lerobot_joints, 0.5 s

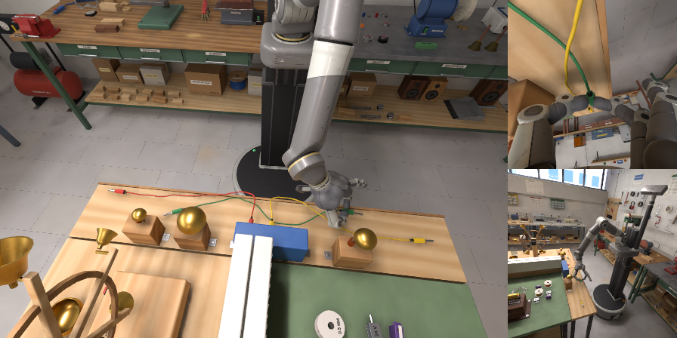R joints -12 57 -12 100 61 57 128, 610 192 52, 4 60 -80, -93 31 19, 6, tips 0 -18 159, 30 95 176, 0 12 160, -30 100 175. Torso joints 909. Base. Camera 999 -61 760, -60 -6 -80, -8 100 -1
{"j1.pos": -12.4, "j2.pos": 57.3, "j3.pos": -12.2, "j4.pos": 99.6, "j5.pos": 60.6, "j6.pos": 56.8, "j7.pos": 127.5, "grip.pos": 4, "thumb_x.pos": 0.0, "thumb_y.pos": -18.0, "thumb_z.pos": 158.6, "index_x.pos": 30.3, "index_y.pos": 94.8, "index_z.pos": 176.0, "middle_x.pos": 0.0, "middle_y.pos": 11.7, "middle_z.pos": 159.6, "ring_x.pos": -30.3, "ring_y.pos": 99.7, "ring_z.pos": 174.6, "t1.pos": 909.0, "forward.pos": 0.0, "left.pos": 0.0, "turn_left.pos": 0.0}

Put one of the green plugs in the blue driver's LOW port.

{"j1.pos": -6.7, "j2.pos": 56.5, "j3.pos": -12.5, "j4.pos": 106.5, "j5.pos": 72.5, "j6.pos": 59.8, "j7.pos": 134.2, "grip.pos": 0, "thumb_x.pos": 0.0, "thumb_y.pos": -5.4, "thumb_z.pos": 151.1, "index_x.pos": 30.3, "index_y.pos": 94.6, "index_z.pos": 176.1, "middle_x.pos": 0.0, "middle_y.pos": -5.3, "middle_z.pos": 149.4, "ring_x.pos": -30.3, "ring_y.pos": 98.8, "ring_z.pos": 175.0, "t1.pos": 909.0, "forward.pos": 0.0, "left.pos": 0.0, "turn_left.pos": 0.0}
